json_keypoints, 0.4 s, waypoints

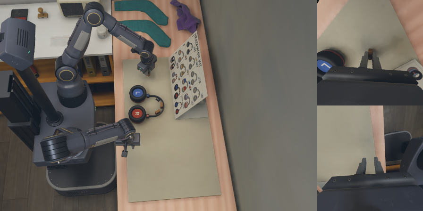R 361 -220 143, 0 0 -100, -100 8 0, 23. L 477 246 52, 0 0 -100, 70 71 0, 12. Base. Camera 441 -787 1706, 4 44 -90, 100 -8 1
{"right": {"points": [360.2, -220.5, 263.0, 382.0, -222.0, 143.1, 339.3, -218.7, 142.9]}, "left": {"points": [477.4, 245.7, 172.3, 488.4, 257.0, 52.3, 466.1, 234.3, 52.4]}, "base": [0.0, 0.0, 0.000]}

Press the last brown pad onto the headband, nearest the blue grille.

{"right": {"points": [360.6, -221.0, 262.9, 382.4, -222.6, 143.0, 339.7, -219.3, 142.8]}, "left": {"points": [506.8, 139.3, 187.7, 516.2, 149.2, 67.7, 498.3, 129.1, 67.7]}, "base": [0.1, 0.1, 0.001]}
